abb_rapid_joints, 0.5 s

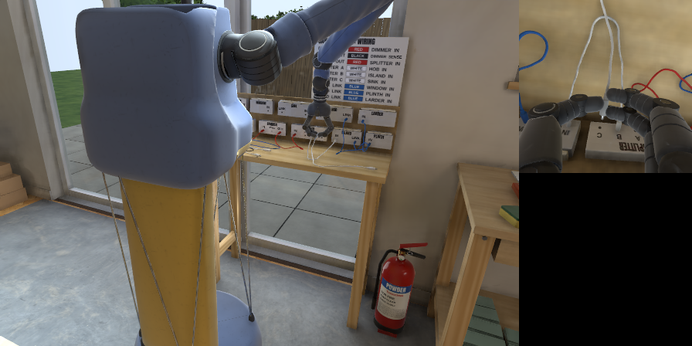R joints -50 139 28 125 -44 0 68, 649 -318 930, 13 2 -99, -4 100 2, 2, tips 0 -14 158, 15 10 160, -15 11 160. Torso joints 709. Camera -963 -661 1377, 86 34 -37, 38 -93 1
MoveAbsJ [-50.2,138.9,27.6,124.6,-43.6,0.3,67.9], vmax, fine, tool0;
g_MoveTo 2.0;
Set_thumb [0.0,-13.8,158.0];
Set_index [15.2,10.2,160.2];
Set_middle [-15.2,11.2,160.2];
Set_torso [709.2];

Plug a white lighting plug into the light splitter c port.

MoveAbsJ [-55.3,141.1,28.2,117.9,-41.0,0.7,65.5], vmax, fine, tool0;
g_MoveTo 0.0;
Set_thumb [0.0,-1.4,150.5];
Set_index [15.2,-0.7,153.9];
Set_middle [-15.2,-0.7,154.0];
